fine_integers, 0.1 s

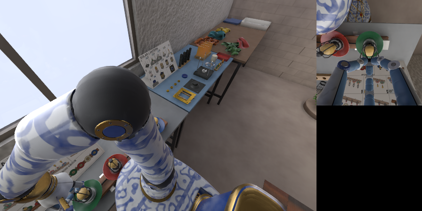R 281 239 1031, 5 -1 -100, 49 87 2, 10, tips 0 -13 146, 11 7 145, -11 7 146. Base. Camera -12 90 1602, 40 -51 -76, -78 -62 0
28072,23944,103131,7853,29885,37,965,0,-1258,14577,1146,668,14517,-1059,689,14558,0,0,0

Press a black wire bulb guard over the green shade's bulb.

28073,23956,100808,7853,29885,35,0,0,25,13889,-374,-212,13613,519,-147,13566,9,24,-1
